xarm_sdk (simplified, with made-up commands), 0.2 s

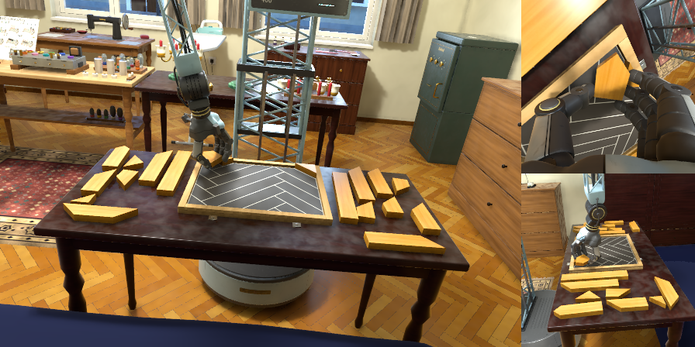R 409 -191 55, -24 21 -95, -75 58 32, 47, tips 0 -34 175, 30 40 178, 0 36 178, -30 23 176. Camera 1653 -26 612, -90 0 -43, -4 100 8
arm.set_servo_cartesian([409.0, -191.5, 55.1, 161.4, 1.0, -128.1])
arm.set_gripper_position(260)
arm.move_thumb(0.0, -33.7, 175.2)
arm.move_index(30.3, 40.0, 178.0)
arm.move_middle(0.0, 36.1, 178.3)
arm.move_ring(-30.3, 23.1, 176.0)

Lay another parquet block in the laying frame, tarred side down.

arm.set_servo_cartesian([403.1, -194.0, 49.6, 161.4, 0.9, -128.1])
arm.set_gripper_position(259)
arm.move_thumb(0.0, -34.6, 175.2)
arm.move_index(30.3, 40.5, 178.5)
arm.move_middle(0.0, 36.7, 178.9)
arm.move_ring(-30.3, 23.0, 176.1)
